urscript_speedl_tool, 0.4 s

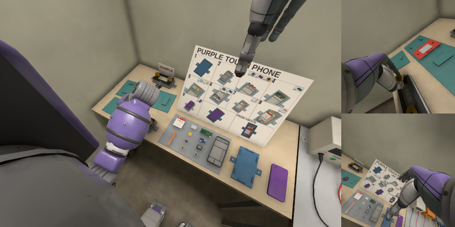R 134 142 226, 0 100 0, 50 0 87, 96, tips 15 -12 123, 21 106 124, 4 106 125, -13 107 122. L -162 537 369, 0 100 0, 87 0 -49, 10, tips 16 -30 124, 16 -66 125, 6 -45 63, -10 -43 56. Base. Head 30 56. Camera 600, 0 83 56, 100 0 0

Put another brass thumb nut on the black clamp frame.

speedl(in_tool([0.000, 0.000, 0.000, 0.00, 0.00, 0.00]), a=5) # right
rq_move(0) # right
set_thumb([0.000, 0.000, 0.000]) # right
set_index([0.000, 0.000, 0.000]) # right
set_middle([0.000, 0.000, 0.000]) # right
set_ring([0.000, 0.000, 0.000]) # right
speedl(in_tool([0.000, 0.000, 0.008, 0.00, 0.00, 0.00]), a=5) # left
rq_move(255) # left
set_thumb([0.000, 0.000, 0.000]) # left
set_index([0.000, 0.000, 0.000]) # left
set_middle([0.000, 0.000, 0.000]) # left
set_ring([0.000, 0.000, 0.000]) # left
set_base([0.000, 0.000, 0.000])
set_head([0.00, 0.00])
